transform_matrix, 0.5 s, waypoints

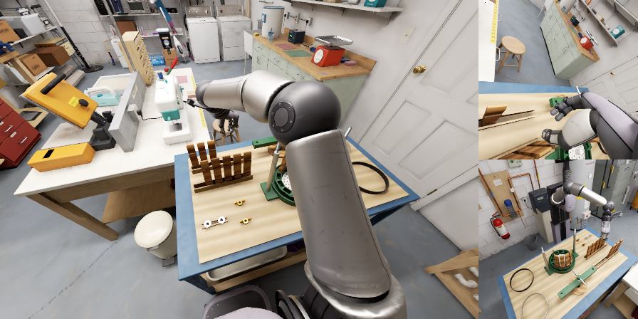R 620 -115 1117, -2 8 -100, 60 -80 -8, 24, tips 13 21 105, 20 57 105, 6 57 105, -8 34 56. Base. Head -16 47. Camera 128 -23 1500, 65 -18 -73, -27 -96 0
matrix: 0.801 0.598 -0.020 0.620 0.597 -0.798 0.083 -0.115 0.034 -0.079 -0.996 1.117; gripper: 0.024; thumb: 0.013 0.021 0.105; index: 0.020 0.057 0.105; middle: 0.006 0.057 0.105; ring: -0.008 0.034 0.056
base: 0.000 0.000 0.000
head: -0.276 0.824

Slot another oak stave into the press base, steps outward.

matrix: 0.251 0.968 -0.022 0.670 0.968 -0.251 0.009 -0.016 0.003 -0.023 -1.000 1.064; index: 0.020 0.057 0.106; middle: 0.006 0.058 0.105; ring: -0.008 0.034 0.055
